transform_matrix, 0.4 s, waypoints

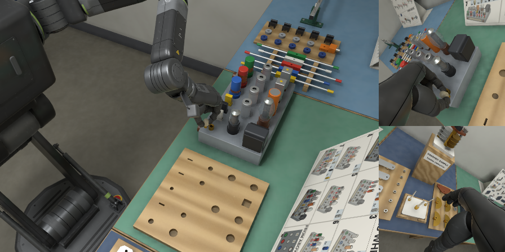R 443 -353 248, 0 0 -100, 98 -19 0, 96, tips 15 -12 123, 21 106 124, 4 106 125, -13 107 122, -28 104 102. L 481 273 100, 0 0 -100, -50 -87 0, 3, tips 15 -33 124, 16 -58 125, 7 -45 63, -10 -42 56, -22 -42 51. Base. Camera 773 -259 807, -35 54 -77, 84 54 -1
right matrix: 0.195 0.981 0.001 0.443 0.981 -0.195 0.003 -0.353 0.003 0.000 -1.000 0.248; gripper: 0.096; thumb: 0.015 -0.012 0.123; index: 0.021 0.106 0.124; middle: 0.004 0.106 0.125; ring: -0.013 0.107 0.122; little: -0.028 0.104 0.102
left matrix: 0.865 -0.501 -0.003 0.481 -0.501 -0.865 0.003 0.273 -0.004 -0.002 -1.000 0.100; gripper: 0.003; thumb: 0.015 -0.033 0.124; index: 0.016 -0.058 0.125; middle: 0.007 -0.045 0.063; ring: -0.010 -0.042 0.056; little: -0.022 -0.042 0.051
base: 0.000 0.000 0.000

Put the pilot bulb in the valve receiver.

right matrix: 0.195 0.981 0.000 0.443 0.981 -0.195 0.002 -0.353 0.002 0.000 -1.000 0.247
left matrix: 0.866 -0.500 -0.003 0.480 -0.500 -0.866 0.006 0.299 -0.006 -0.003 -1.000 0.094; gripper: 0.000; thumb: 0.016 -0.043 0.121; index: 0.017 -0.049 0.122; ring: -0.011 -0.042 0.056; little: -0.021 -0.042 0.051
